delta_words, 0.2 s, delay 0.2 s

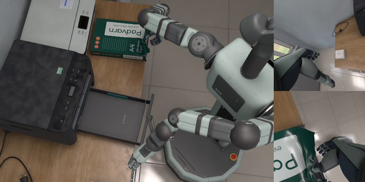R 83 1716 1069, -72 68 -14, 66 73 15, 44, tips 12 9 104, 17 65 105, 4 65 105, -10 65 102. L 25 1350 314, 0 100 0, 78 0 62, 81, tips 13 10 103, 18 -89 104, 3 -89 105, -11 -90 102. Camera 2501, 1 92 40, 100 -1 0

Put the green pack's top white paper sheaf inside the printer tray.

R left 3 up 11 near 4 tipnear 1 ccw 2 tipleft 2 close 24t502513499i500492499m500496499r500495500 L left 1 away 1
